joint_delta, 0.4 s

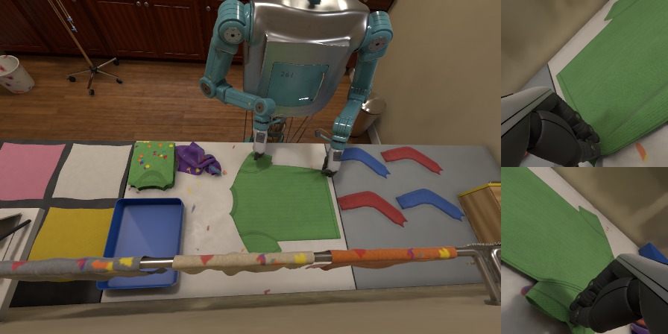R joints -6 20 -46 130 -26 -89 56, 298 -121 49, 0 -1 -100, 98 -20 1, 0, tips 14 39 125, 21 48 125, 5 49 125. L joints -4 23 -26 123 -4 -73 35, 363 179 28, -2 -1 -100, -100 0 2, 0, tips 15 -37 125, 22 -50 125, 4 -48 125. Torso joints 370. Base. Camera 783 -246 905, -45 9 -89, 3 100 9

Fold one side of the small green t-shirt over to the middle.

R561486538524595439428500t505537481i497477489m500488493 L550490505492548423477500t505460480i495525487m501512494 B500500500
